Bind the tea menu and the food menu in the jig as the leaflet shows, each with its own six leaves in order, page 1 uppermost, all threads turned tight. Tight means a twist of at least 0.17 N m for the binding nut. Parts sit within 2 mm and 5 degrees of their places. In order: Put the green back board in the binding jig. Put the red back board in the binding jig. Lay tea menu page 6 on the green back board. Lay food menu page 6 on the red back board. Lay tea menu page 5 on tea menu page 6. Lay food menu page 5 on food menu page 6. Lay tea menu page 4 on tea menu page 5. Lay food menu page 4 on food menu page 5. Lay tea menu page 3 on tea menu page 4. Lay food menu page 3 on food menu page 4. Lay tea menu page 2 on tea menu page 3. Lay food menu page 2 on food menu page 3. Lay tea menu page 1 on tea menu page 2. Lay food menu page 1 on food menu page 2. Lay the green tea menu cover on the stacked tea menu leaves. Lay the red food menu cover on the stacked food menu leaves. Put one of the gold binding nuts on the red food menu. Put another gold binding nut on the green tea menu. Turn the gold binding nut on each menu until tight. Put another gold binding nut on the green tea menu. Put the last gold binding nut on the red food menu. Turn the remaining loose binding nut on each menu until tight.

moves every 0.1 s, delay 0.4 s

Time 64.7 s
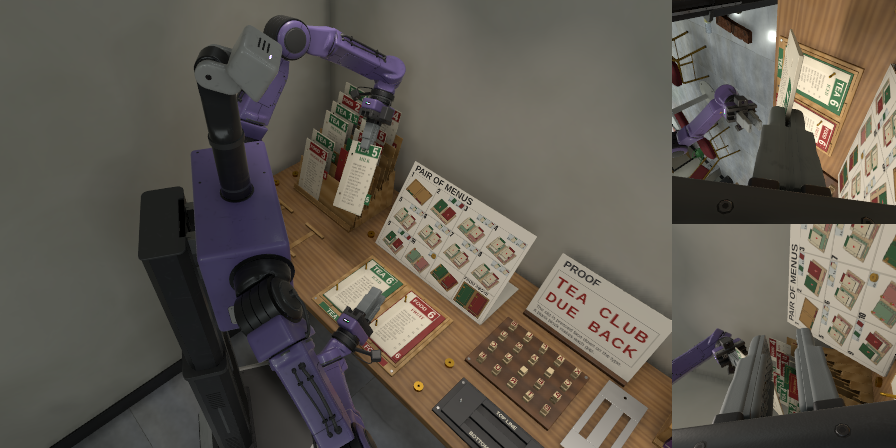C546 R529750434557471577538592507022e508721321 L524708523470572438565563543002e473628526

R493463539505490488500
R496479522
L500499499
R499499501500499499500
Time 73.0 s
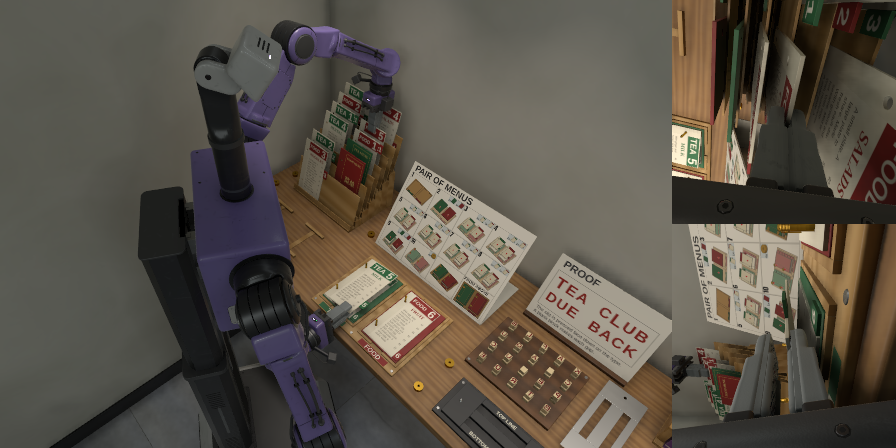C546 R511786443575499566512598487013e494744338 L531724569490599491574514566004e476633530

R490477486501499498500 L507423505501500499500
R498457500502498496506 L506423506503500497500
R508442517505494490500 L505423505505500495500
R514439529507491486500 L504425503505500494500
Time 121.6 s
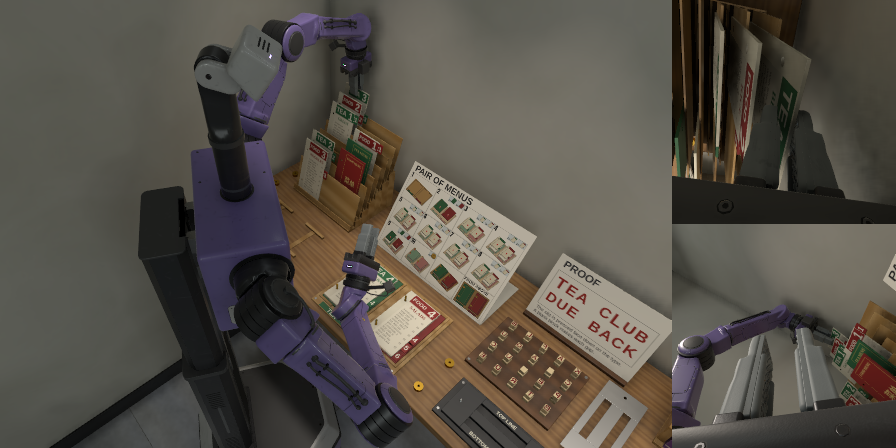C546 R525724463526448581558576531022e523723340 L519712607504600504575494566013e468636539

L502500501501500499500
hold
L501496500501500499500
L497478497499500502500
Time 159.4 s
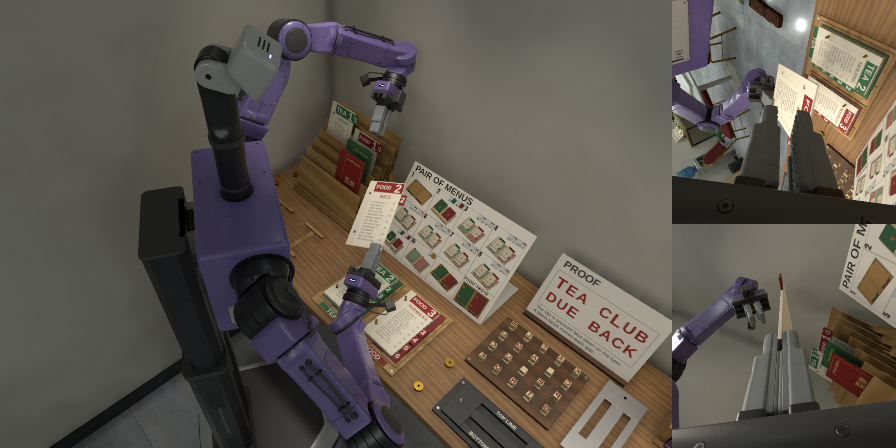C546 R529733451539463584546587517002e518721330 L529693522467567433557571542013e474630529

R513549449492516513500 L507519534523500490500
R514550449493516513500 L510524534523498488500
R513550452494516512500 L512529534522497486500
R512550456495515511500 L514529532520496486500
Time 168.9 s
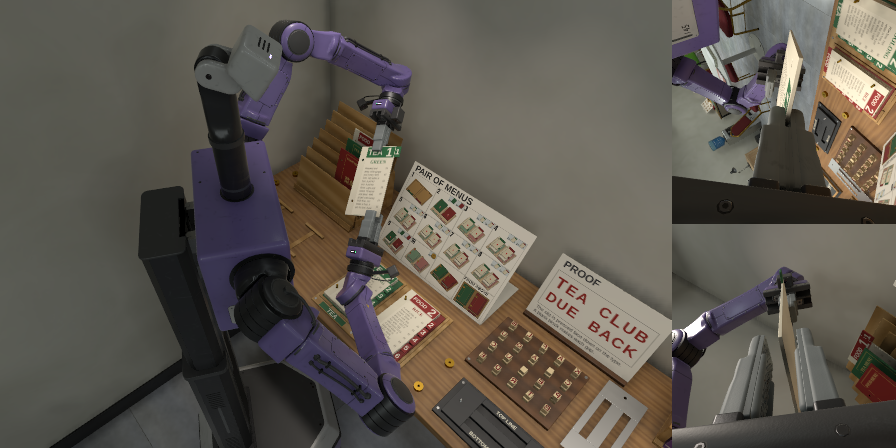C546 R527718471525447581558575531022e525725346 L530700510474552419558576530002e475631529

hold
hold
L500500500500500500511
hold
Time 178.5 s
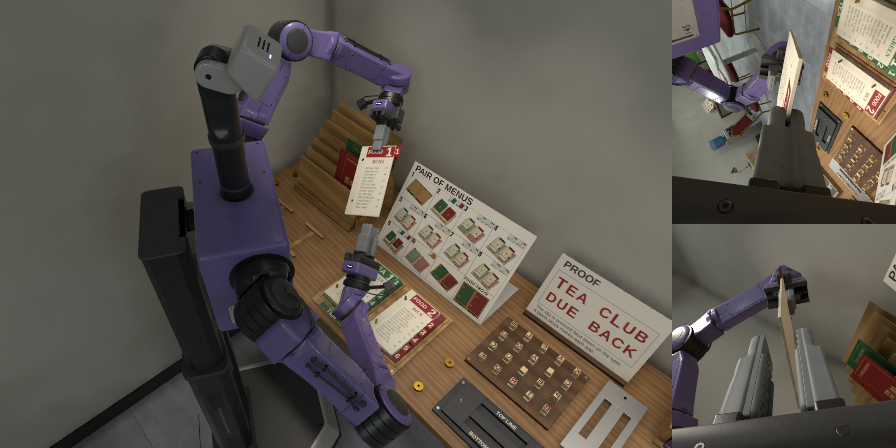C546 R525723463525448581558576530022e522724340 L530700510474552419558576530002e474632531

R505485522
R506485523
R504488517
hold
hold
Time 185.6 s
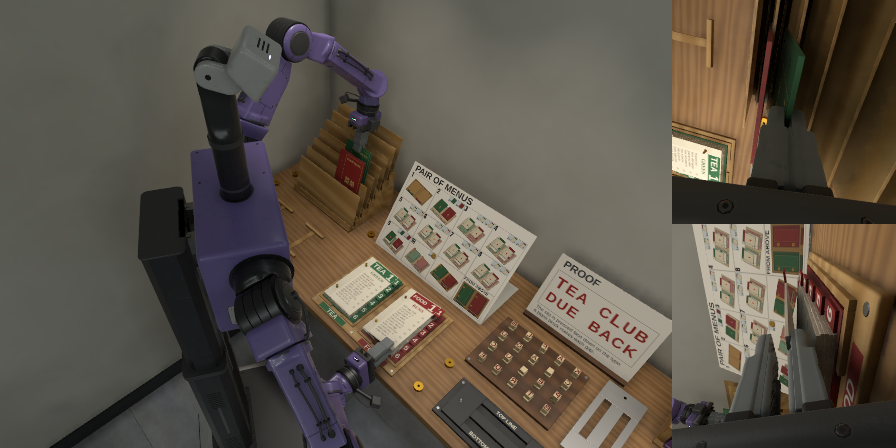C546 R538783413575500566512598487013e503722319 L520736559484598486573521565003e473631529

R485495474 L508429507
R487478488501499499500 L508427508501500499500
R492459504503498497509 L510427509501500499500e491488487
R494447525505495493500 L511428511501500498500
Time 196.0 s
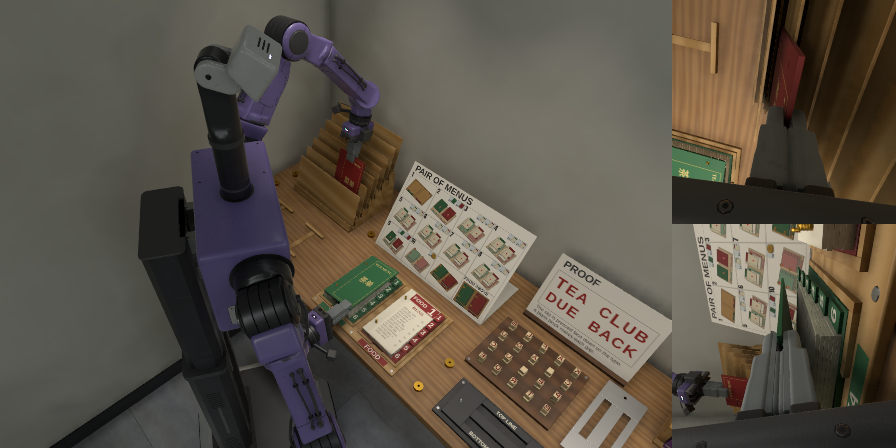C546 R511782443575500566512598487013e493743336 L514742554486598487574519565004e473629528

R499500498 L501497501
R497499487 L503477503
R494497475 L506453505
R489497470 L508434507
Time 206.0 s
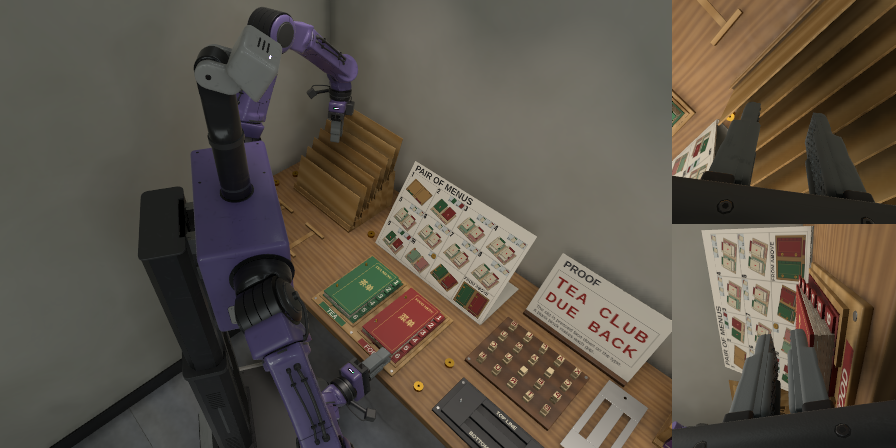C546 R534780403575500566511598487013e500716313 L500730567493598482517519597038e463624526

R563501483492496523500 L449540527506475501500
R560502481490496523500 L452542525507475502500
R556504478489496523500 L455544522507475501500
R554504477488497522500 L459546519507475501500
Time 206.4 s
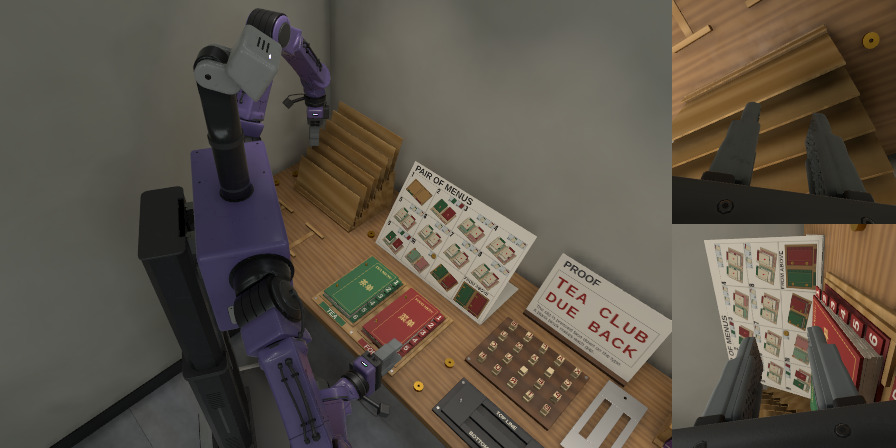C546 R543769401573510567501599484038e498702307 L481742578496599485489515598038e461627533

R546505478489498520500 L465546515507477500500
R539506478488499518500 L471544511507479500500
R532506480489499517500 L482543511506482500500
R530506478487500518500 L498543516505486500500
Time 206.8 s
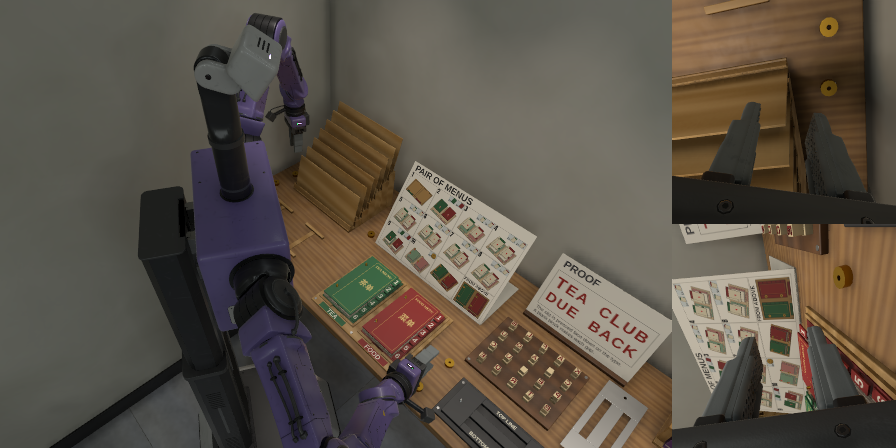C546 R563770395564534569478594475038e497694304 L466755586498600490462508592038e458634541

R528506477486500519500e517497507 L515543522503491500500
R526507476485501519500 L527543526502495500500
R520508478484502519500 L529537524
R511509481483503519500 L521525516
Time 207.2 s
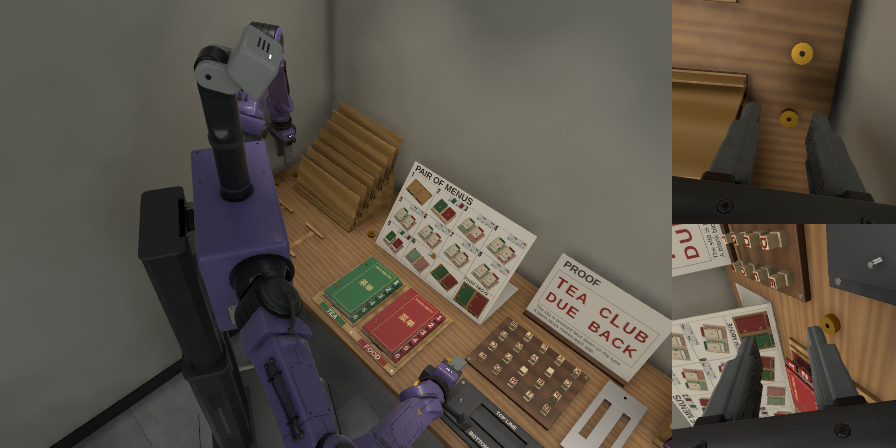C546 R577772388554555564460584463038e499692305 L455770591500600497440502580038e455643550

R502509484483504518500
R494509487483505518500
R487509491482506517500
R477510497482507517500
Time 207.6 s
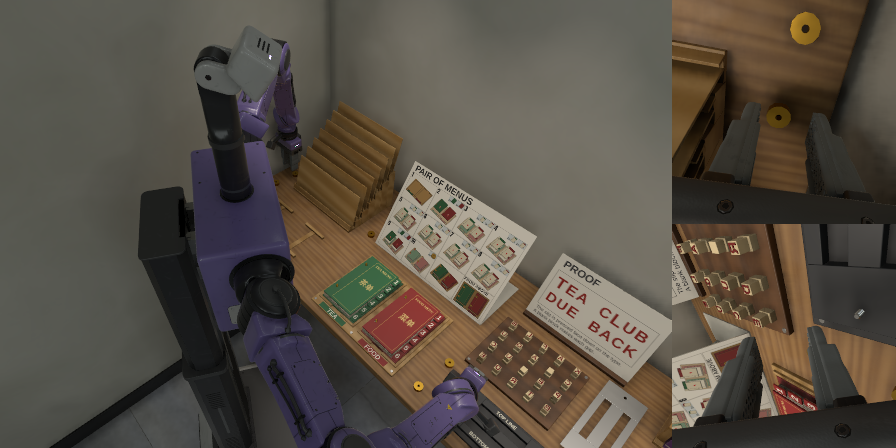C546 R585774381541574554444567452038e505691307 L461784598500600499434500575038e459656556

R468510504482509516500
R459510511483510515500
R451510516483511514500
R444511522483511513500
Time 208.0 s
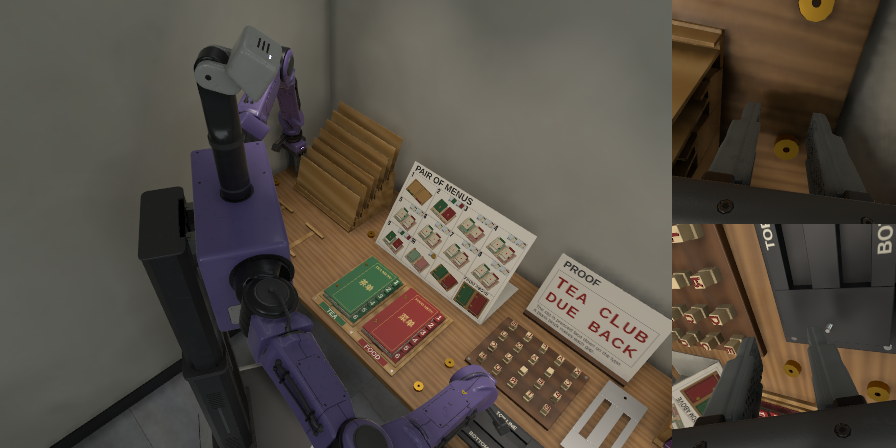C546 R584777377526589538430544444038e510691311 L464787600500600500434500575038e460660557

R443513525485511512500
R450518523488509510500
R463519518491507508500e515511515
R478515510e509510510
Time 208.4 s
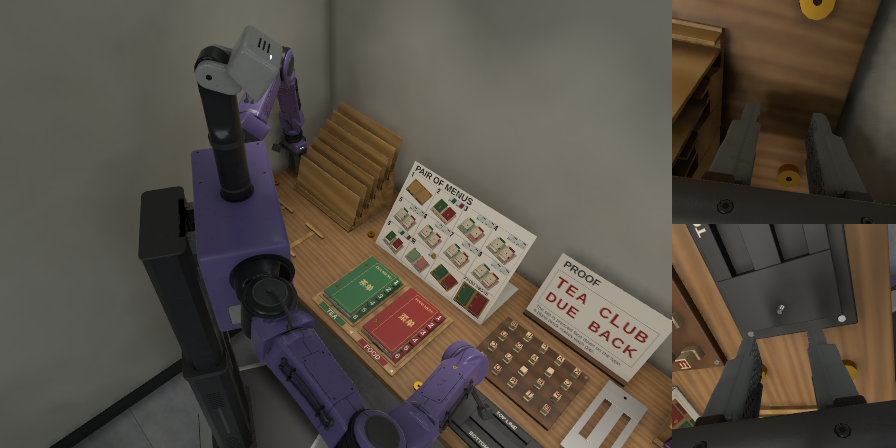C546 R573780379513598518418520446038e514690314 L464787600500600500434500575038e460660557

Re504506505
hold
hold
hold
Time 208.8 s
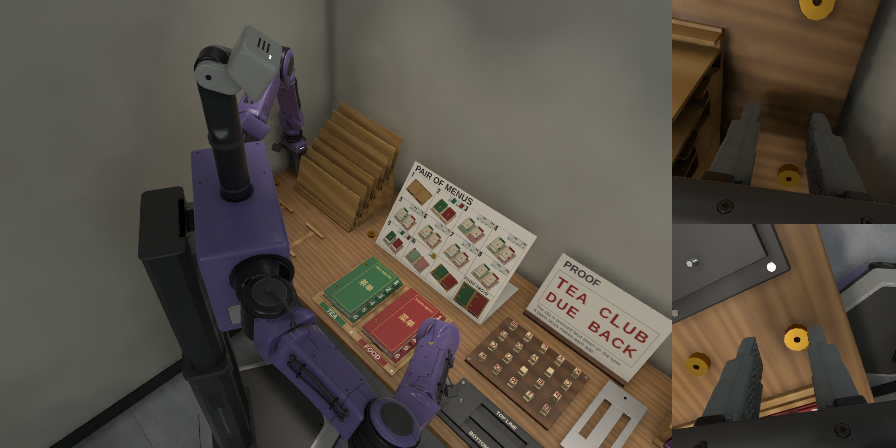C546 R557785386502600502411503454038e521692319 L464787600500600500434500575038e460660557

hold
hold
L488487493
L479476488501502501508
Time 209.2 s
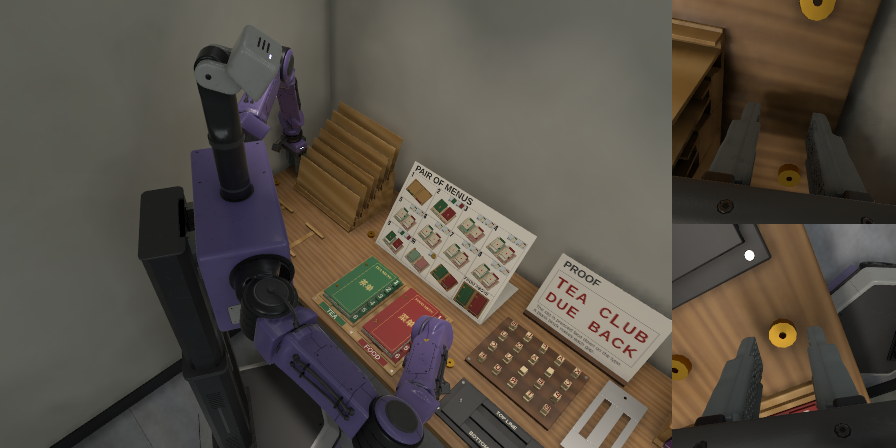C546 R554787387500600500411500455038e522693320 L464787600500600500434500575038e460660557

L478474489504508503500
L486481496507515506508
L495488502508520508500
L500491506509521510508
L502492507509522510500
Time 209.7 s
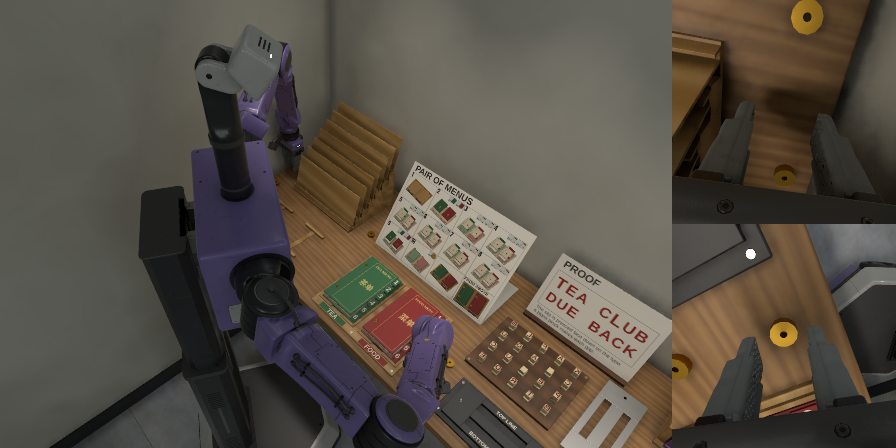C546 R554787388500600500411500455038e522693320 L460783598500600500435499576046e459656556

L501492507510522510500
L501491506509522509500
L502491506509522509500
L503491506508522509500
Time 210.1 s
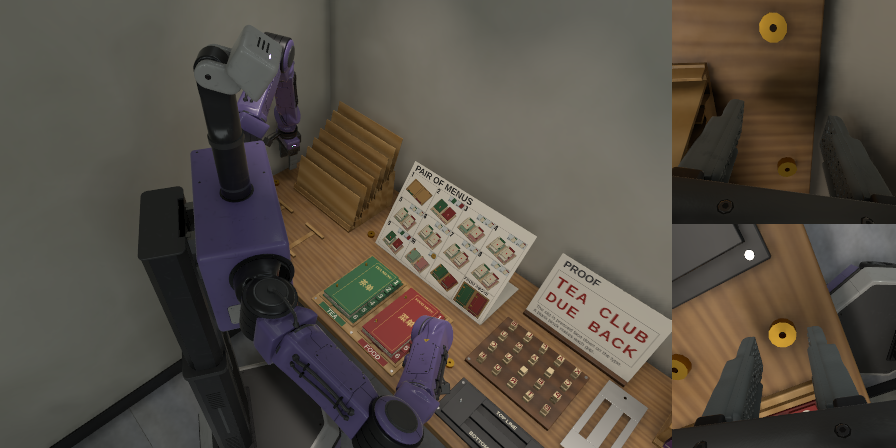C546 R554787387500600500411500455038e522693320 L458778598492599510452487587062e461650553

L504492507508523510500
L504492507508523510500
L504491507508523510500
L504491506508522510500
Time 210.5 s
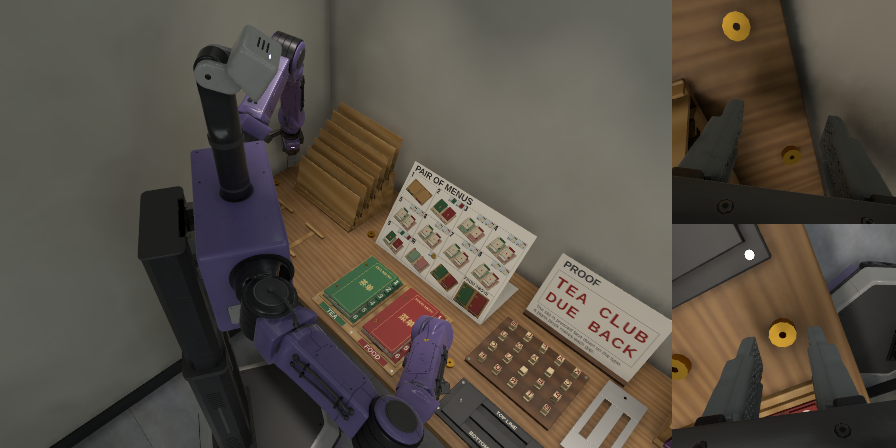C546 R554787387500600500411500455038e522693320 L458775600486596523477474594062e469648549

L505491505507522510500
L505492505507523510500
L506493505506523510500
L506493505506523509500
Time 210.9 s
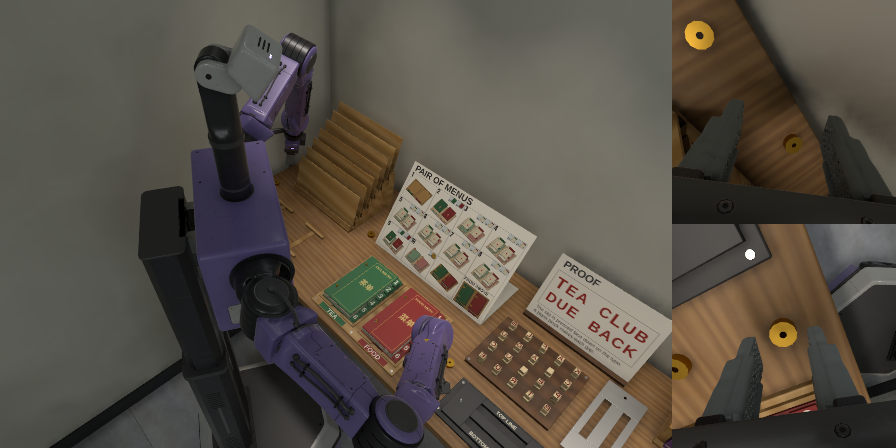C546 R554787387500600500411500455038e522693320 L460773603484592536505465593062e476648544

L506493505506523509500
L506493504506523509500e518507487
L506494504506523509500e518508487
L506494503506523510500e517509488
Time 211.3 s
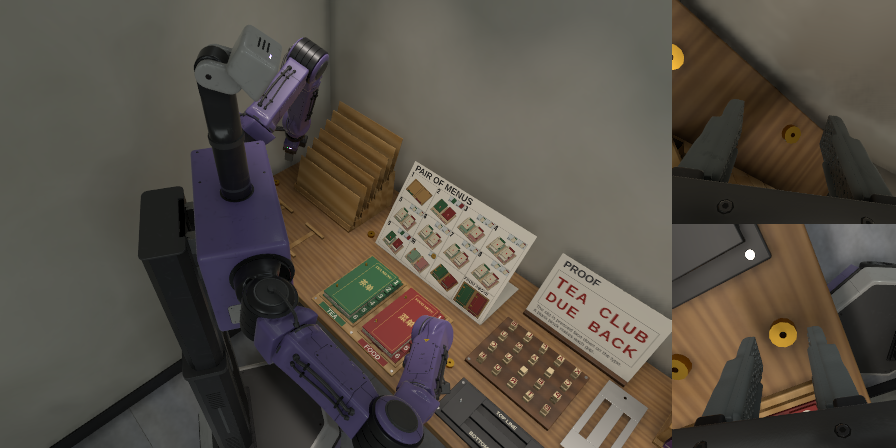C546 R554787387500600500411500455038e522693320 L461770604484587547532460586062e483649540

L506495503506523509500
L506495502506523509500
L506495502505522509500
L504497501504516506500
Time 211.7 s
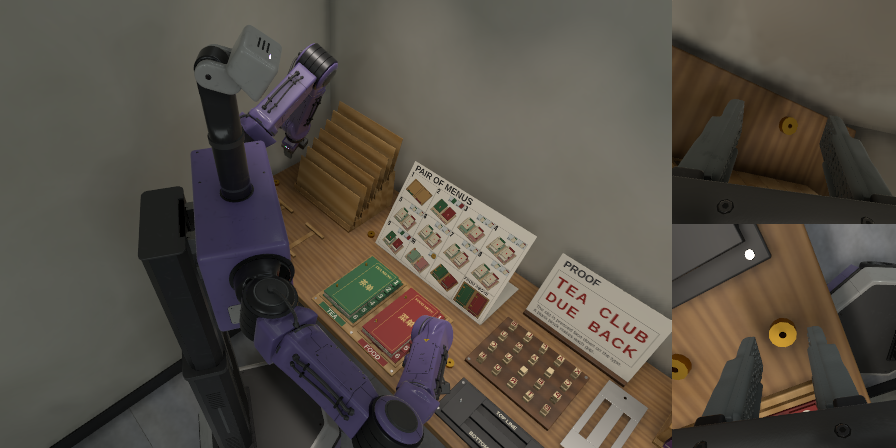C546 R554787387500600500411500455038e522693320 L463768606489582556557459572062e489651535

L503498501
L501500500501503501500
hold
hold
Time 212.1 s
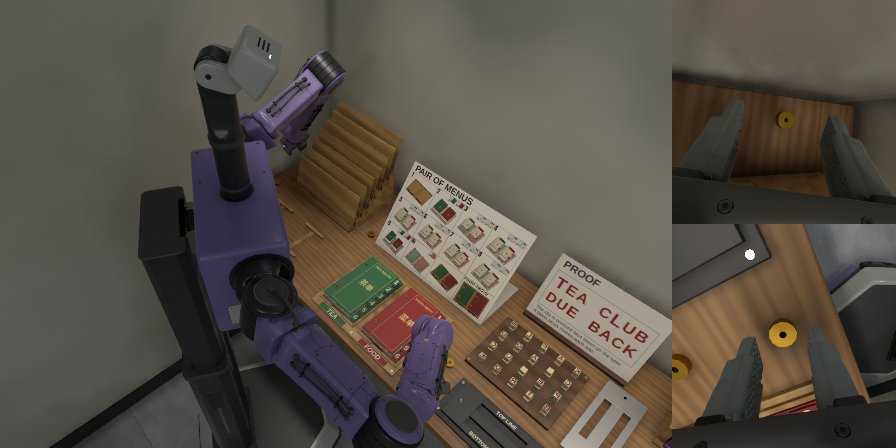C546 R554787387500600500411500455038e522693320 L466766607496578563576462552062e494655532

L501499500502507503500
L503498500503515506500
L504498500504521508500
L504498500504523508500
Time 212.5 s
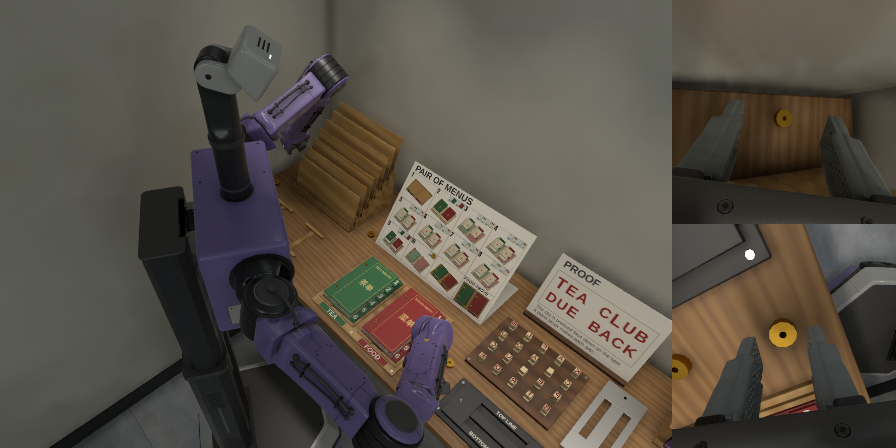C546 R554787387500600500411500455038e522693320 L466766607498577564580463548062e496656531

L504499500504524508500
L503499499505524508500
L503500498505524508500e507519499
L502500498505524508500
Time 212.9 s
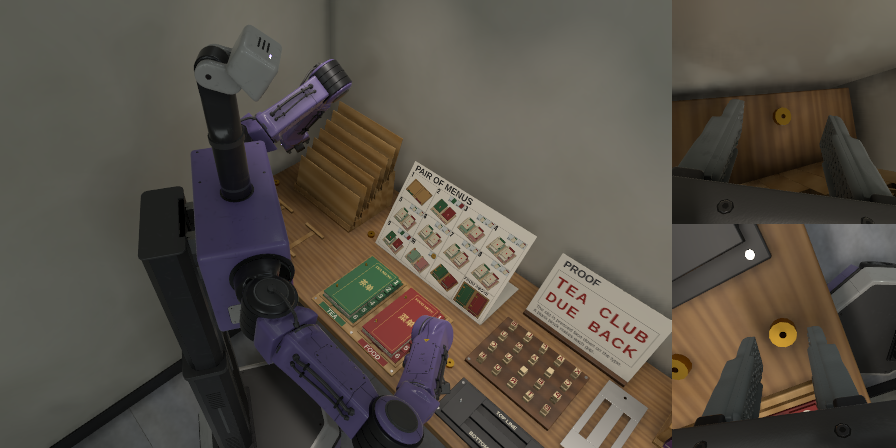C546 R554787387500600500411500455038e522693320 L467766607503575566588467534062e498659529

L501501497504524507500
L499503496504524507500
L499503496504524507500
L498503496504525507500
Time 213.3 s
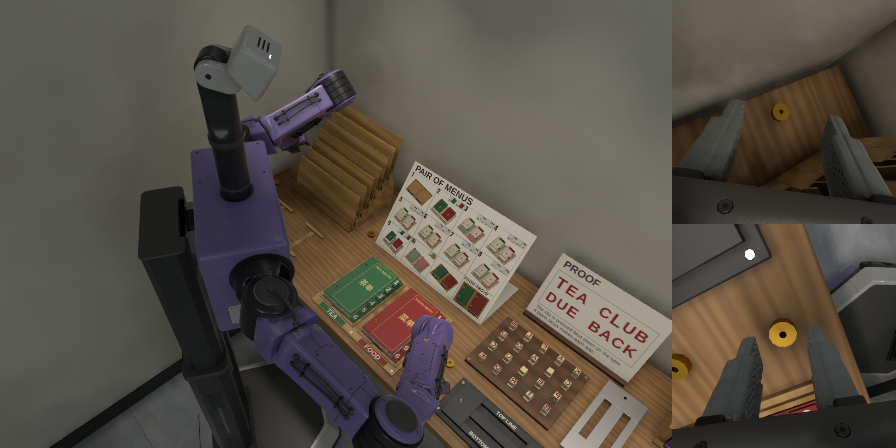C546 R554787387500600500411500455038e522693320 L468765606515572568596474507062e501665528

L498504495504525507500
L496504494504525506500
L494505494504525506500e494523512
L492506494504525505500e492524514
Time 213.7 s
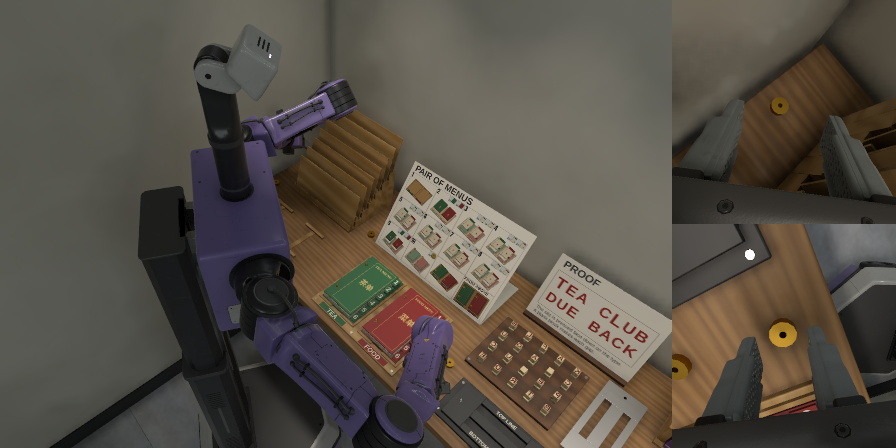C546 R554787387500600500411500455038e522693320 L468766605527571565596483480062e502672529

L490507493504525505500
R499500500 L490508493504524505500
L494509497504522504500
L502514503503519504500
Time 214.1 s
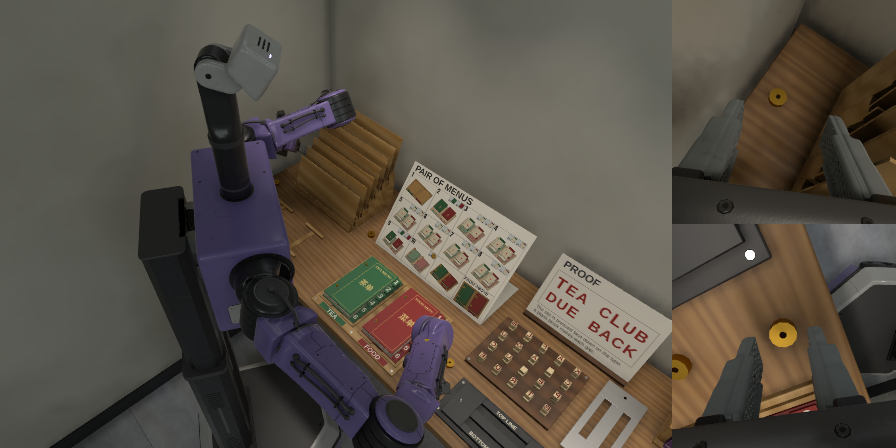C546 R554787387500600500411500455038e522693320 L467767603539570559588491453062e502680531

L516523515502513502500
L530532527
L536537532
L535538530
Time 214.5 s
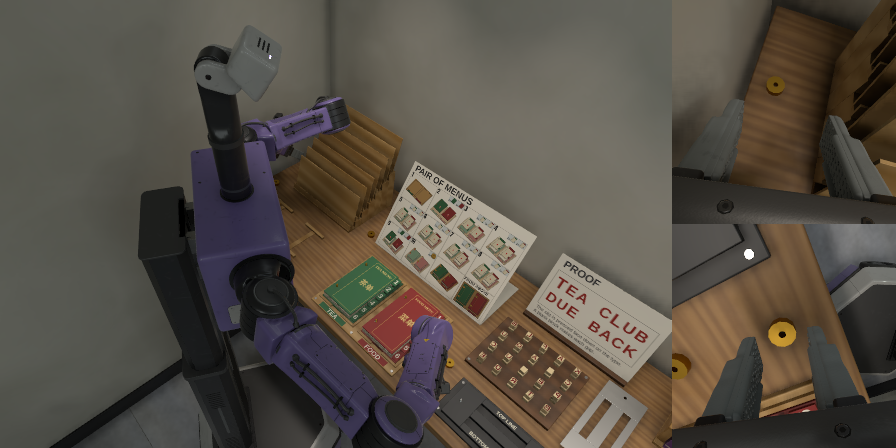C546 R554787387500600500411500455038e522694320 L464770602550570551573498431062e499688535

L524527521
hold
hold
hold
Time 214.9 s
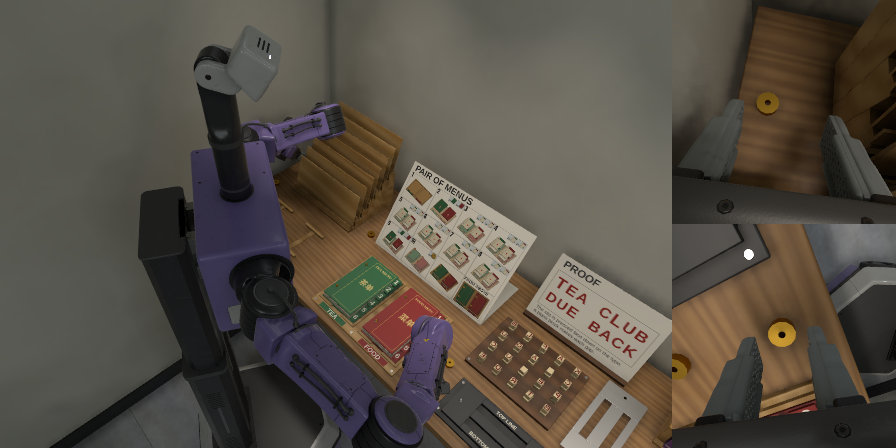C546 R554787387500600500411500455038e522694320 L473780610553570547566500425062e496694538

hold
hold
R501508501 L505507505
R501516501 L508513508
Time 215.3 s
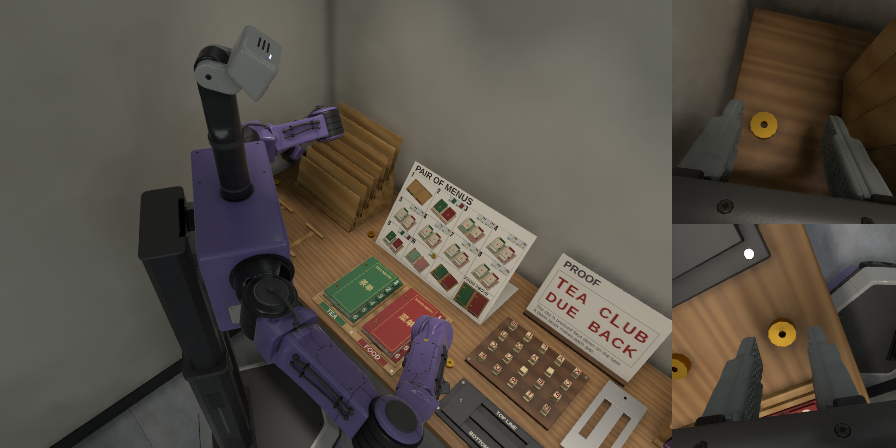C546 R554787387500600500411500455038e522694320 L477785614553570547566500425062e495697538

R501522500 L508518508
R501521500 L505519505
R500515500 L502514502
hold
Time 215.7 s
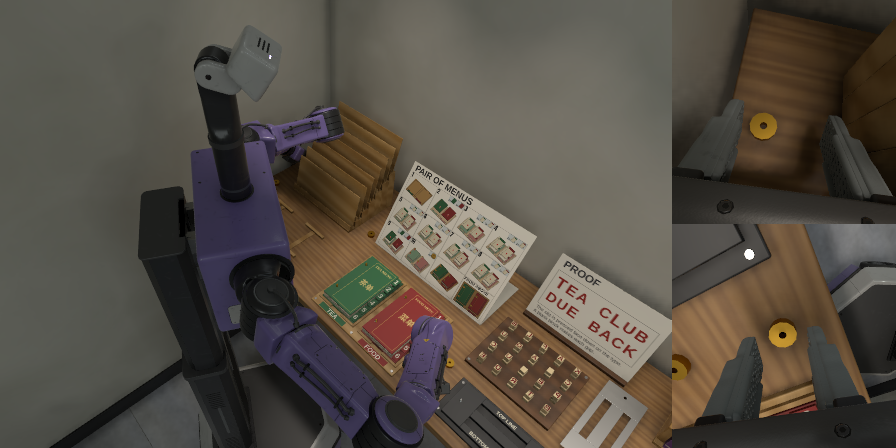C546 R554788387500600500411500455038e522694320 L478786614553570547566500425062e495698538

hold
R500501500500500500478
hold
R500500500
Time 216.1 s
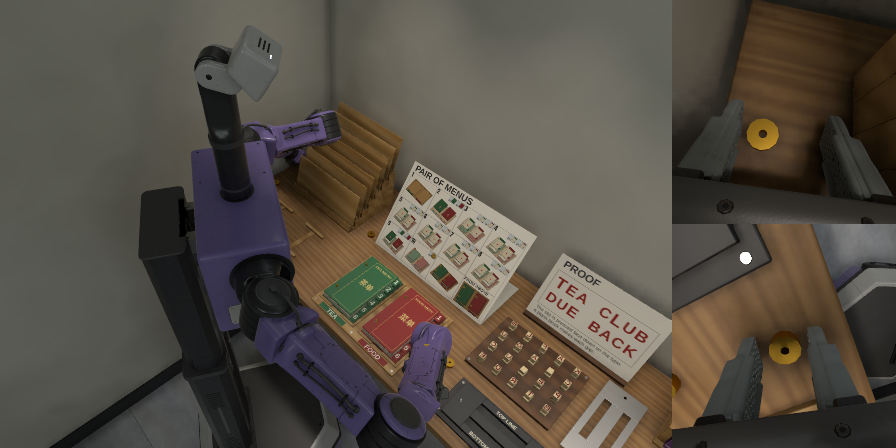C546 R555794388500600500411500455038e523696322 L480792616553570547566500425062e493701539

hold
hold
hold
R500497500 L500500500500500500460
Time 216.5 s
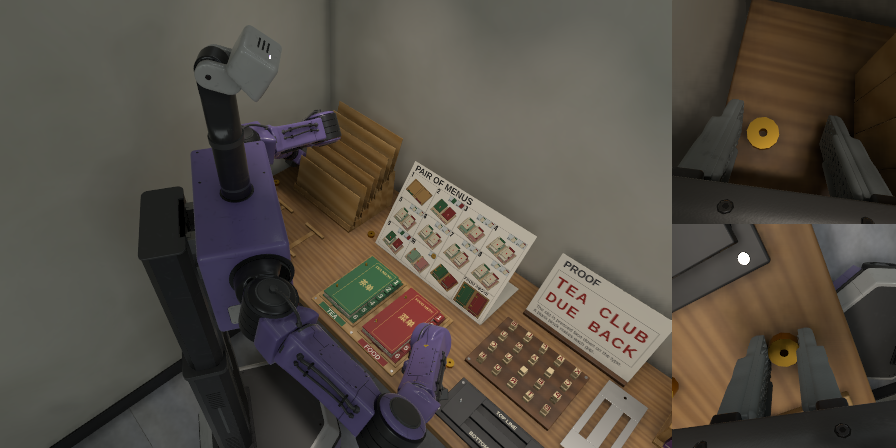C546 R555795388500600500411500455024e523697323 L480792616553570547567500425062e493701539

R500480502500499500500 L500500500500500500460
R499463508500498499500 L500500500500500500471
R497454522498494499500
R492456537497489499500 L498497498e500495502
R487460547496485499500 L490483491
R481461549496484499500 L480467482
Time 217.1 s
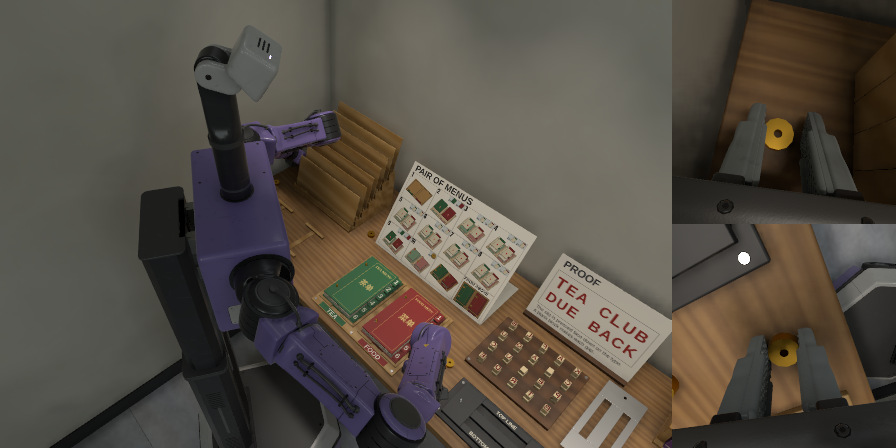C546 R555793388500600500411500455024e523696322 L480792616553570547567500425023e493701539

R475460547497483499500 L468458471
R469462544499482500500 L459456463
R464469544500481501500 L455460460
R460479546501480502500 L457464462499498499500e502489500
